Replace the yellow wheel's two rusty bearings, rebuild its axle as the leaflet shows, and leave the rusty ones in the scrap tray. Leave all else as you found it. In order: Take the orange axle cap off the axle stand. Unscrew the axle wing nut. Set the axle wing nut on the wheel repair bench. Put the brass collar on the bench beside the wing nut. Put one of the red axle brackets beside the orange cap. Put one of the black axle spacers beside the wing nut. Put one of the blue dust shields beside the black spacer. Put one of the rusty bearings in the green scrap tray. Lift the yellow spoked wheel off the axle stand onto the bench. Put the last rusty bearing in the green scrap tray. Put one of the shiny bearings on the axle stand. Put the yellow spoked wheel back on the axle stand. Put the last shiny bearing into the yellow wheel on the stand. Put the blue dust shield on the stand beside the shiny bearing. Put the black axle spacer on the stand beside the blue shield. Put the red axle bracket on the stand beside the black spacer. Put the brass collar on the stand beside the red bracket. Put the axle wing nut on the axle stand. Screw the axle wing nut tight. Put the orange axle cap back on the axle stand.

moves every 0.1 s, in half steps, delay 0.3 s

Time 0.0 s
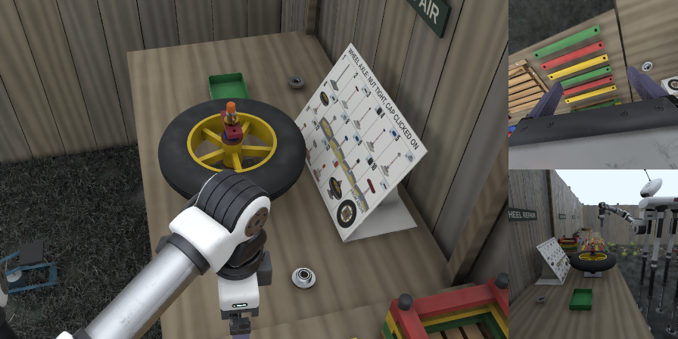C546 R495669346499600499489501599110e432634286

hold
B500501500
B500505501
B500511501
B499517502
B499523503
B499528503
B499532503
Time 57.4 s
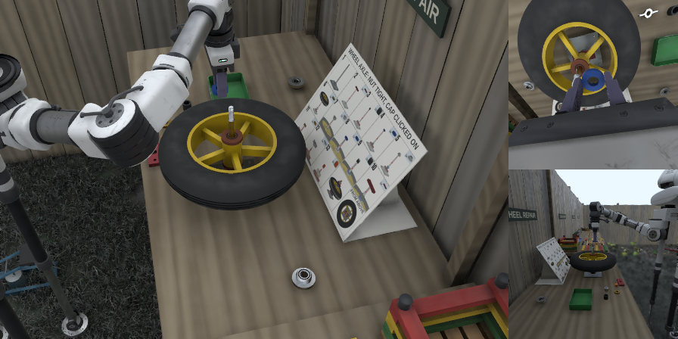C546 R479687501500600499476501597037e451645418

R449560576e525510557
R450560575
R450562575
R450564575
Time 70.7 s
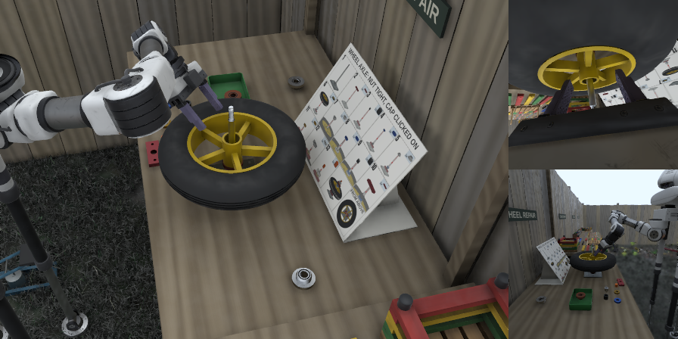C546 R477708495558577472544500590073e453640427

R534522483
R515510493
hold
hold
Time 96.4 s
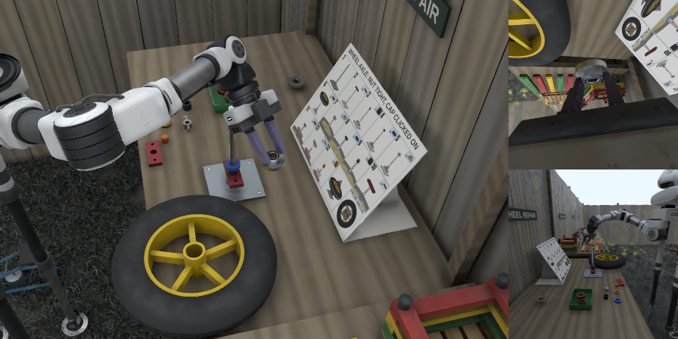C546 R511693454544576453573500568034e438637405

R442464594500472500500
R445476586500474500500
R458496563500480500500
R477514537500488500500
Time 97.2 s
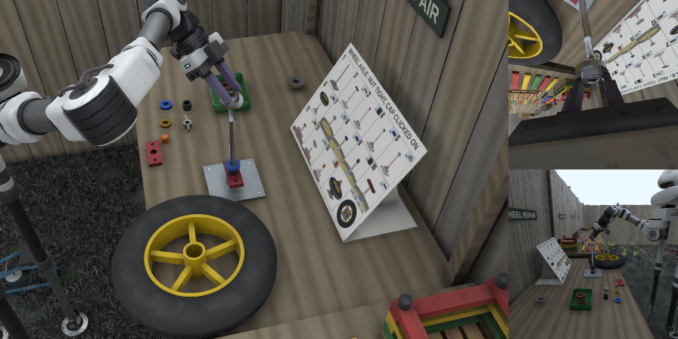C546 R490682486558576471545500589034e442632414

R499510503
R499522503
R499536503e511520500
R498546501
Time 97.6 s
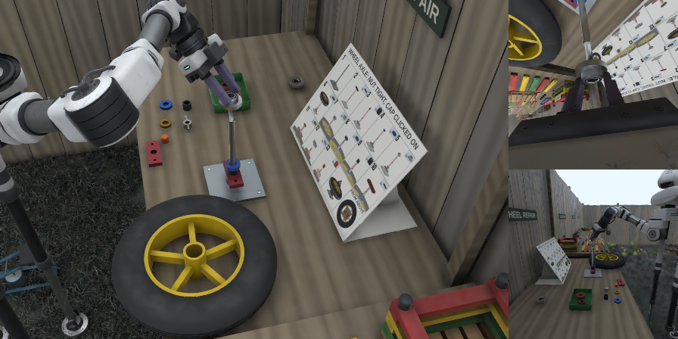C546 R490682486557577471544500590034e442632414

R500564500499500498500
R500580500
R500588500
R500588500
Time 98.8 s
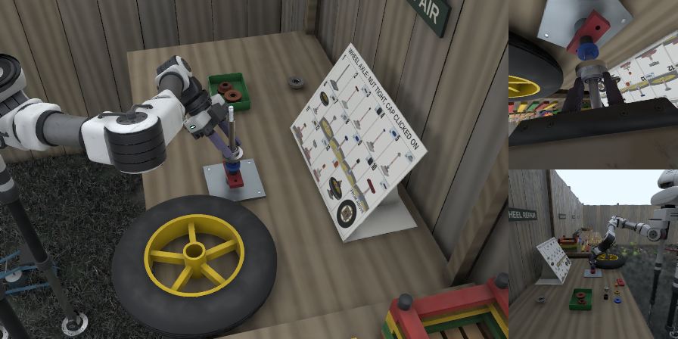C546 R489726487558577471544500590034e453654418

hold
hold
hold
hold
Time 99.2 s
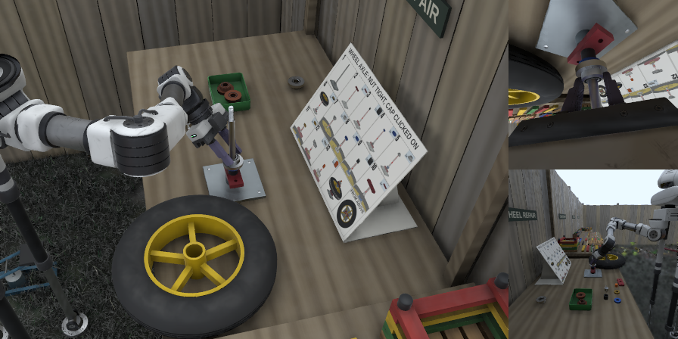C546 R489730487558576471544500590048e454655418

hold
R489494505
R474484511
R459472521
R448466521500502500500
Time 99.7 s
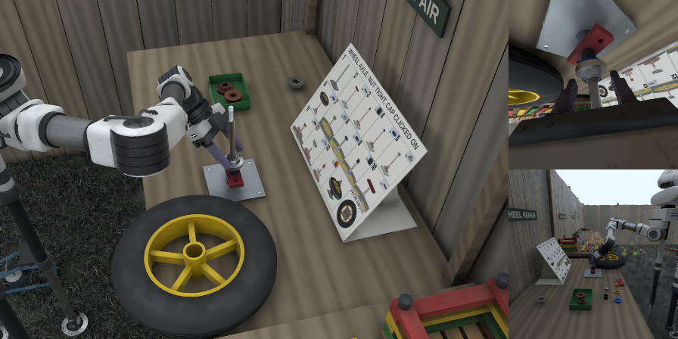C546 R489729487558576471544500590057e454654418

R451472489500510500500
R463482451500518500516
R471490416500526500500e469498441
R475494400501530502500e455480435
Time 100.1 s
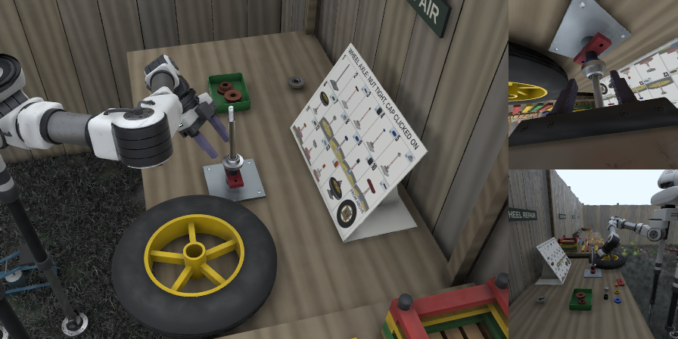C546 R479723489557576470547500588057e454651421

R478498392500532500500e446456439
R479500391500532500500
R479502391500532500500
R482504392500534500500
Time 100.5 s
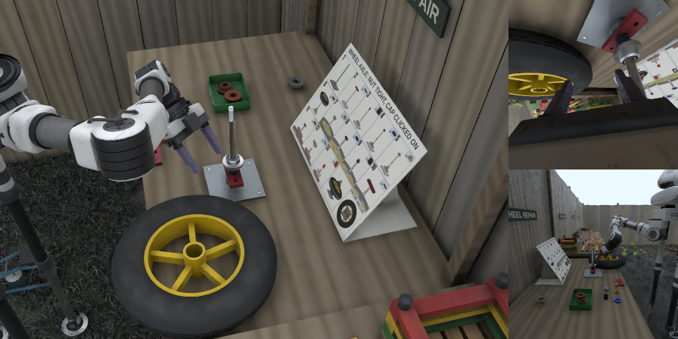C546 R474722469550577459564500577073e445647408

R482504392498532501500
R485506393498532501500
R485510395500532500500e431502445
R490514404500528500500e437506454
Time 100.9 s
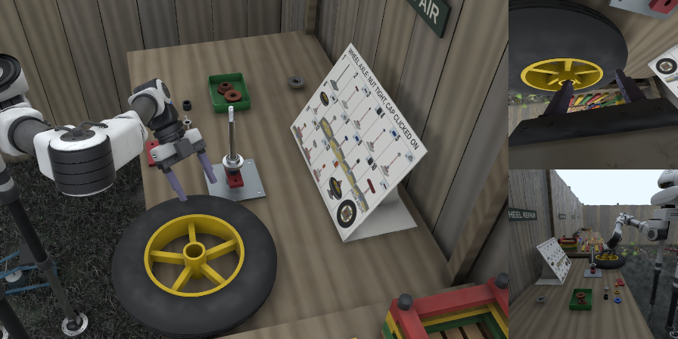C546 R469722447539577449580500560073e431643394

R492516429500522500500
R496514458500514500500
R500508480
R501504493498502501500
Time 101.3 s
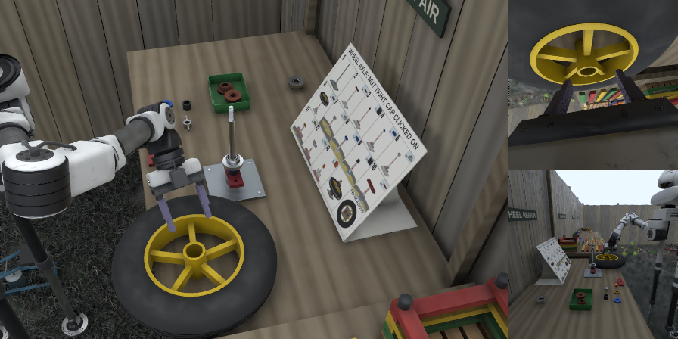C546 R467725427528577442590500543073e419644385

hold
hold
R504510494
R507524486
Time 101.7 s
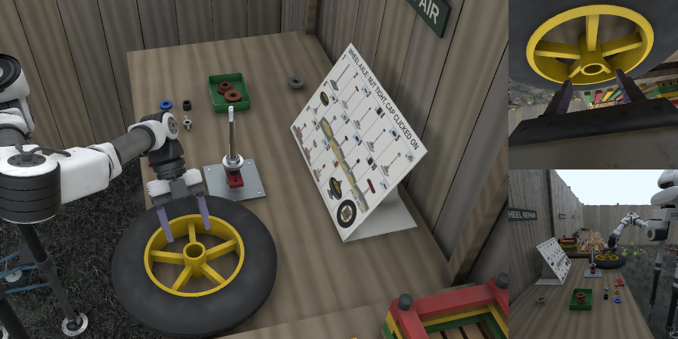C546 R467726425526576441592500540073e418644384

R511540475
R511548471
R511542475
R508530483
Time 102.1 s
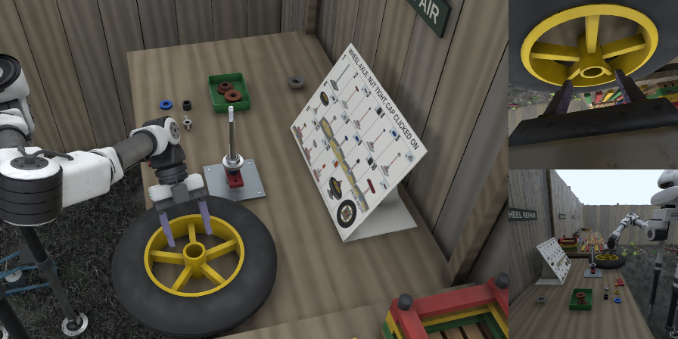C546 R468731422526576441592500540073e418647384

R503516492
hold
hold
R500500500500500500460
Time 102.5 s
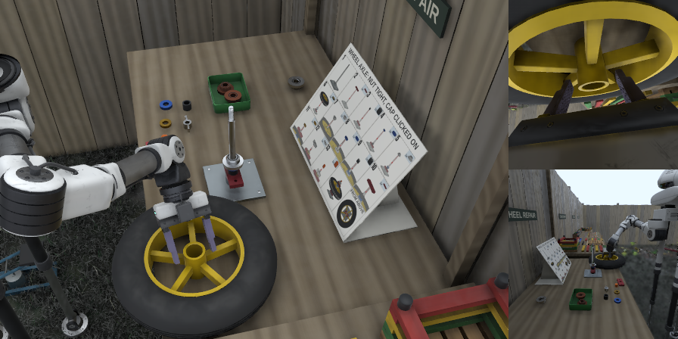C546 R470737418526576441592500540073e418650382

R500500500500500500460
R500500500500500500460
hold
R500500500500500500460
R500500500500500500460
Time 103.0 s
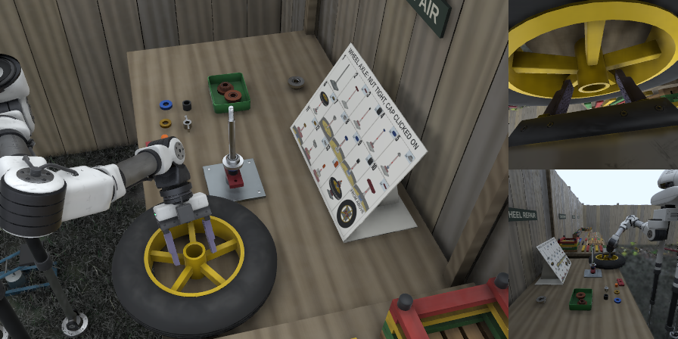C546 R470738418526576441592500540063e418650382

R500500500500500500490
R500500500500500500490
R500500500500500500490
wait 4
R500492500
R500480500
R500458500500498500500e480476496
R501432502499496498500e472460495
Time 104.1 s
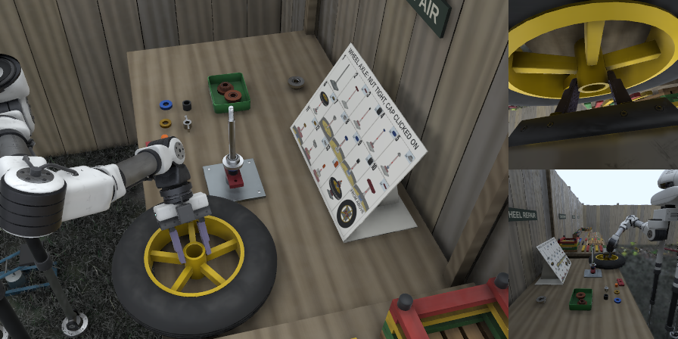C546 R470738418526577441592500540047e418650382

R501402506498492496500e461452496
R501390508497486497500e453470488
R502388510497484497500e451470489
R503390512498484496500e456470496
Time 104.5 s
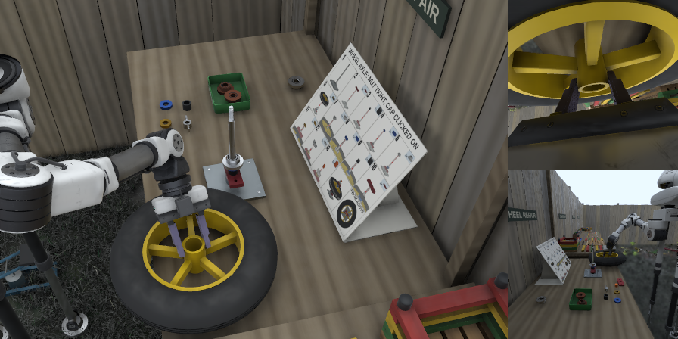C546 R470730418526578443591500542047e414646382

R506388519498484496500e466486493
R508390523498484496500e476490495
R509394529498484496500e485476505
R511394534498484496500e497476508
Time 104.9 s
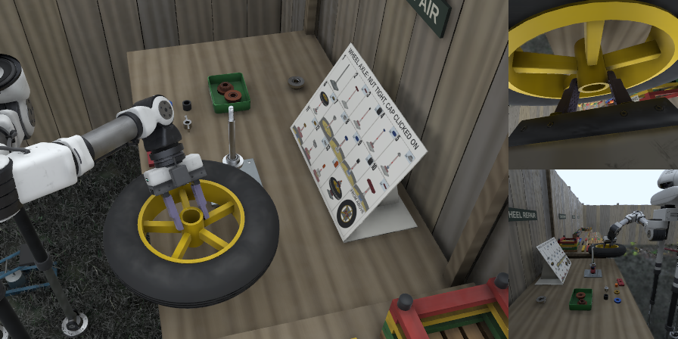C546 R471705421534577447584501554047e402640379

R512396545498482496500e512482512
R515402553498482496500e525482517
R516410561498482496500e539482524
R520416570498484496500
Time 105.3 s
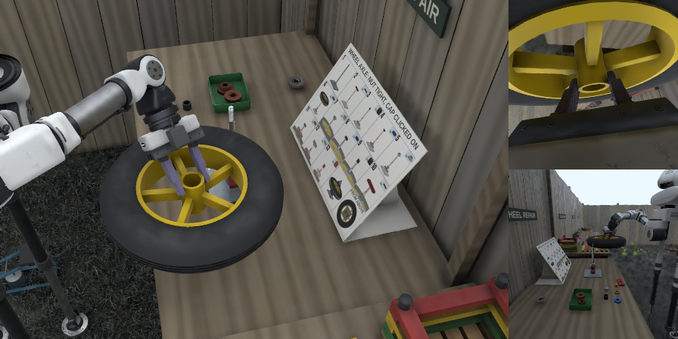C546 R473688427539577450578501563047e401637380

R523426580500484496500
R522436587500482496500
R522450593499480498500
R524462597499482498500
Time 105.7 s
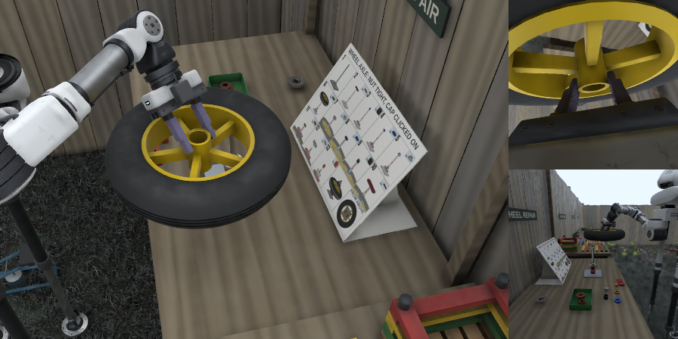C546 R478670442546577456568501573047e411631387

R525474600499482498500
R524484601501482497500
R522496598501482497500e570510558
R521506591499484498500e578530557
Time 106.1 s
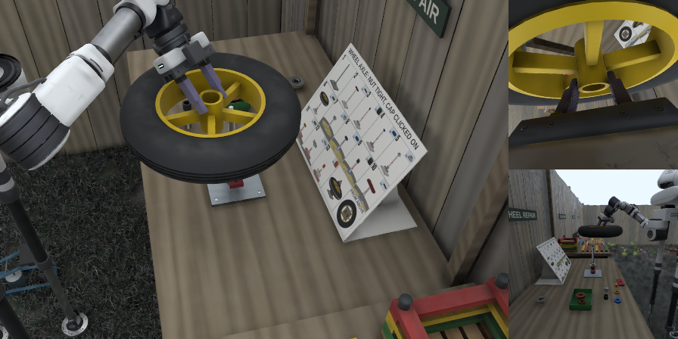C546 R483663462551577463558501581047e423625399

R518516580499486498500
R515516561501488497500
R506510537501492497500
R499504518500496500500
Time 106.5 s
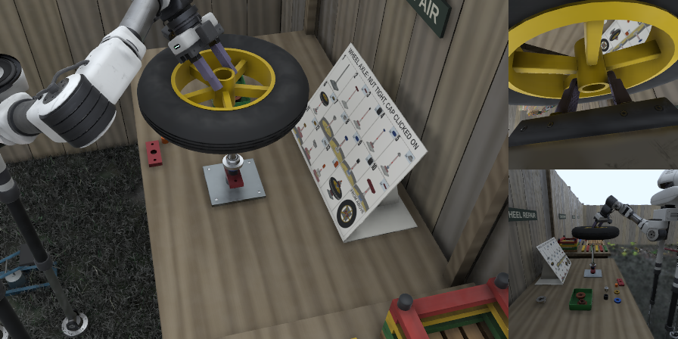C546 R489666481556577469548501588047e437628411

R498500505500498500500
R496494502
hold
R496488500
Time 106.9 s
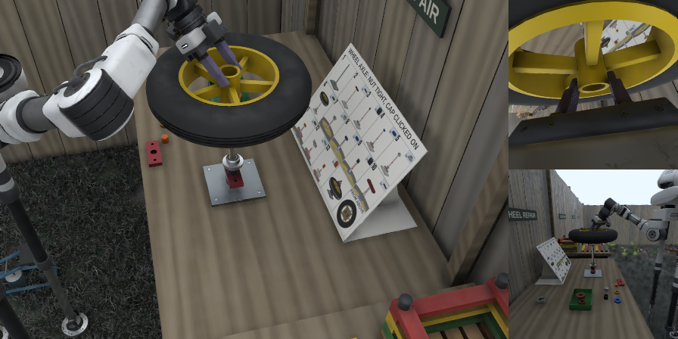C546 R490669486557577472545500590047e440629414

hold
hold
R496488500498500496500
hold
hold
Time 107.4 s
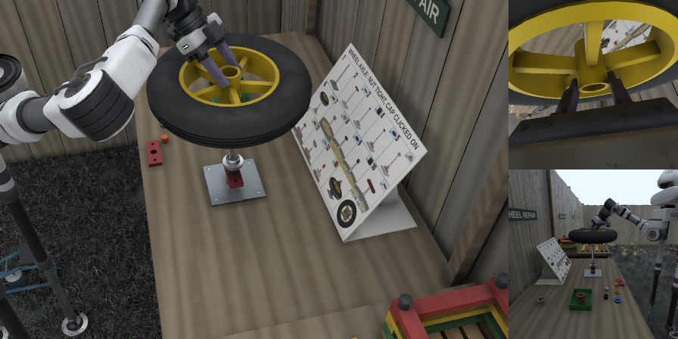C546 R490670486557577472544500590047e440629414

hold
R496506500
R496526500
R497552499
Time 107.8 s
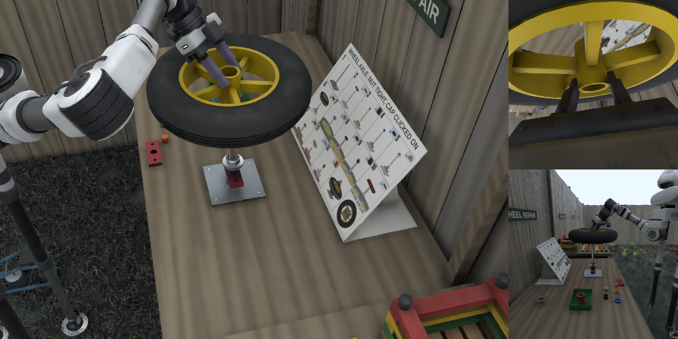C546 R490669486558577472544500590047e440629414

R497570499
R496580500
R495582502e523542503
R495582502e524544505
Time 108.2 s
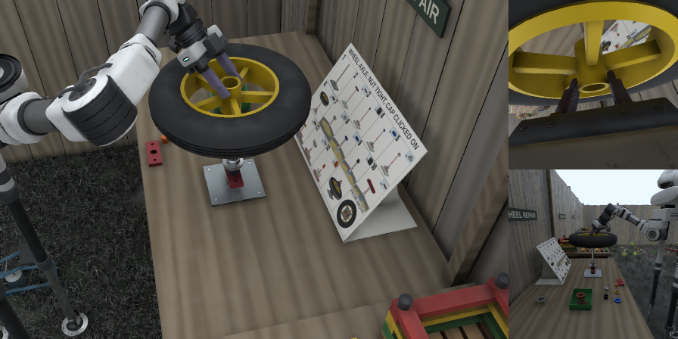C546 R490681486558576472544500590047e442633413

R494582501e522542505
R496574500e519532507
R495566502e517530508
R496550502e512524508
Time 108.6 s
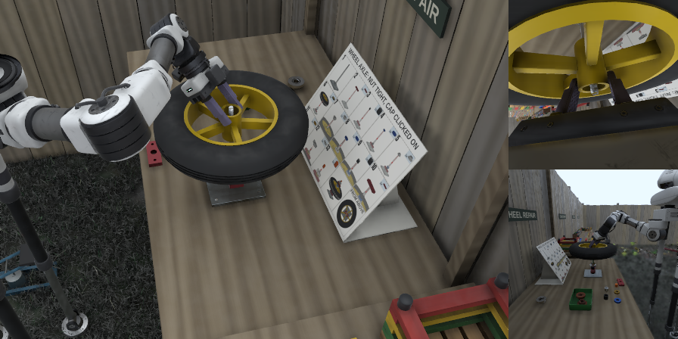C546 R490701486558576472544500590047e447642413

R496534500e509520505
R496520500e506510508
R496522500500500500525e505506506
R497512499e502502505
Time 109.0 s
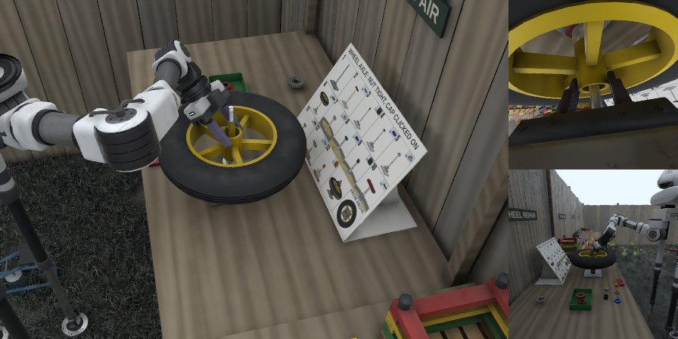C546 R490713486558577472544500590047e449647414

hold
hold
hold
hold
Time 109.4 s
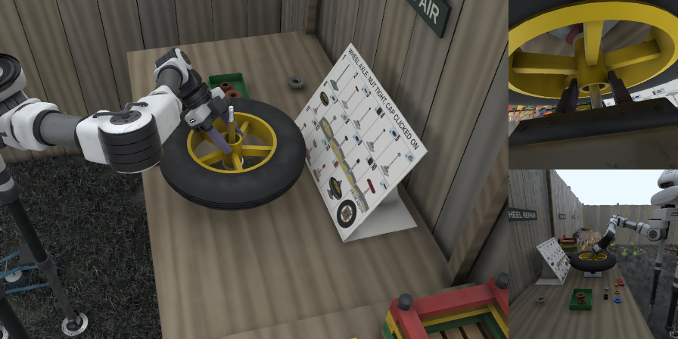C546 R490717486558576472544500590064e451649415

hold
hold
hold
R500500500
R501502502
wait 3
